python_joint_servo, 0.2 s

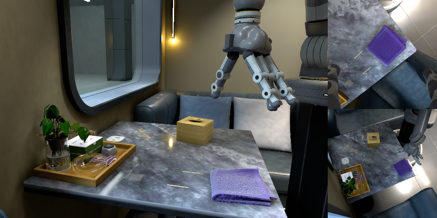R joints 2 17 9 111 -20 62 -98, 543 46 257, 0 0 -100, 0 100 0, 152, tips 0 -93 176, 30 118 163, 0 90 178, -30 118 163. Torso joints 747. Camera 1035 456 354, -52 -83 -21, -85 53 1
arm.servo_j([0.041, 0.294, 0.157, 1.933, -0.347, 1.074, -1.716])
arm.gripper.move(0.152)
arm.move_thumb(0.000, -0.093, 0.176)
arm.move_index(0.030, 0.118, 0.163)
arm.move_middle(0.000, 0.090, 0.178)
arm.move_ring(-0.030, 0.118, 0.163)
torso.move(0.747)

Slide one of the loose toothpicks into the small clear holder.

arm.move_thumb(0.000, -0.092, 0.176)
arm.move_index(0.030, 0.125, 0.157)
arm.move_middle(0.000, 0.089, 0.178)
arm.move_ring(-0.030, 0.125, 0.157)
